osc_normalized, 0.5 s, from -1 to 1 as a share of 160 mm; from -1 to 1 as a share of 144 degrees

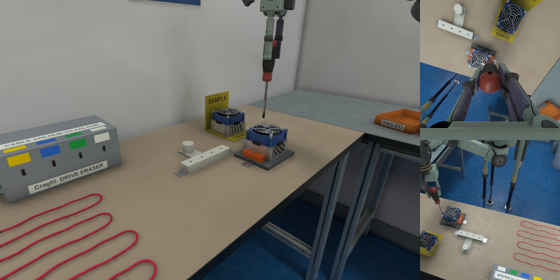R 750 -170 1085, 0 0 -100, 41 -91 0, 33. Base. Camera 314 400 1128, 71 -59 -40, -64 -77 1

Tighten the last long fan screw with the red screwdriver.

[-0.274, 0.240, -0.001, -0.001, 0.002, 0.390, 0.61, 0.000, 0.000, 0.000]
